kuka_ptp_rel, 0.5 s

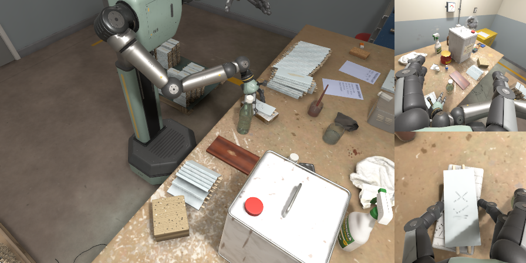R joints 41 -7 -60 74 -1 -82 151, 631 136 50, 59 -1 -81, 0 -100 2, 66, tips 0 -42 145, 23 99 132, 0 43 147, -23 99 132. L joints 88 53 -40 133 -69 -6 -140, 508 65 525, 62 -69 -36, -72 -69 8, 126, tips 0 76 145, 23 -74 147, 0 -74 147, -23 -103 129. Torso joints 760. Camera 910 -822 938, -37 53 -76, 81 58 1

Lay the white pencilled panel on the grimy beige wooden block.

R: PTP_REL {A1 0.17, A2 -0.09, A3 0.82, A4 1.42, A5 -0.14, A6 -1.58, A7 -0.66}
R: GRIP(43.9)
R: SET_thumb({thumb_x 0.0, thumb_y 6.9, thumb_z -3.6})
R: SET_index({index_x 0.0, index_y -9.6, index_z 6.1})
R: SET_middle({middle_x 0.0, middle_y -7.8, middle_z -5.4})
R: SET_ring({ring_x 0.0, ring_y -9.6, ring_z 6.1})
L: PTP_REL {A1 0.04, A2 -0.05, A3 -0.02, A4 0.02, A5 -0.03, A6 -0.03, A7 0.05}
